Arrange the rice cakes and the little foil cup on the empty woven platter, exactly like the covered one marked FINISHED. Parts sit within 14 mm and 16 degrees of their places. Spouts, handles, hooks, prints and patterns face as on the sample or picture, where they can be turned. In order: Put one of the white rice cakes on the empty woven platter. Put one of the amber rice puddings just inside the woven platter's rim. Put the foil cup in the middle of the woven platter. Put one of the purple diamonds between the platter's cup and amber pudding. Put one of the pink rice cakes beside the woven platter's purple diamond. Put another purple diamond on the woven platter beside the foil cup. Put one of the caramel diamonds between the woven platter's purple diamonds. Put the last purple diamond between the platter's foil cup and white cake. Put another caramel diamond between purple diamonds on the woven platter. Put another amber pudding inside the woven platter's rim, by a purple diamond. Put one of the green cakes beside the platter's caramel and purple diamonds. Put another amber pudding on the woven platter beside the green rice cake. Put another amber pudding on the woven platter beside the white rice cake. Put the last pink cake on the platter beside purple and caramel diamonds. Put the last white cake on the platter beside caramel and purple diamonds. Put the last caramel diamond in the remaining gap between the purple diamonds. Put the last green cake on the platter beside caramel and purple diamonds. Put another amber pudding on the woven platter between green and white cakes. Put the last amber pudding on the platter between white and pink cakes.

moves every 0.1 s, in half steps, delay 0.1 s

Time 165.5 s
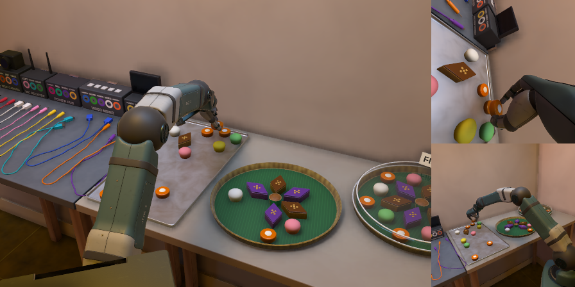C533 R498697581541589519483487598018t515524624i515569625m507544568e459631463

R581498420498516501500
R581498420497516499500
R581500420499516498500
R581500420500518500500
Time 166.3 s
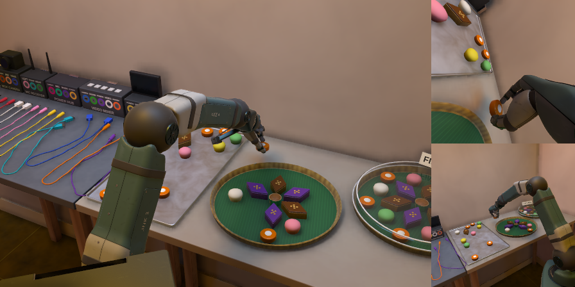C533 R532697546544589507509487599018t515524624i515569625m507544568e466618444

R581504420500518500500
R581504420498518501500
R583508420498520501500
R581510420500520500500
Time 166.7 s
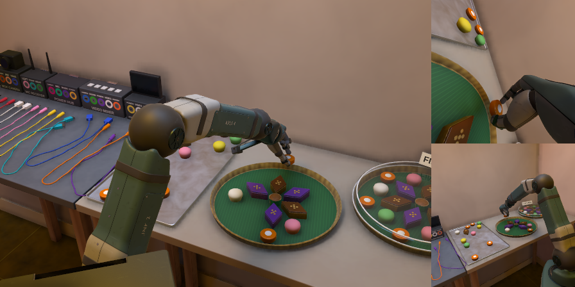C533 R546698532545590502521488597017t515524624i515569625m507544568e469617440

R576510424499518498500
R567512430499516498500
R554516445499512498500
R537516462500508500500
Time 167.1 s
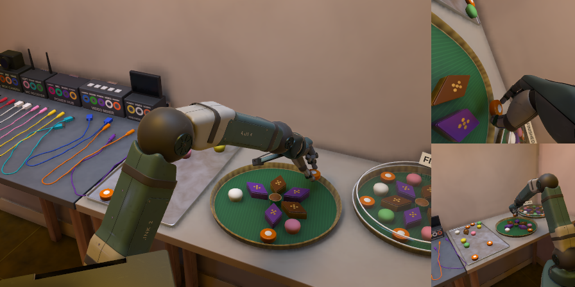C533 R560701517545589496532487594017t515524624i515569625m507544568e473617436

R519510482
R508504493500502500500
hold
hold
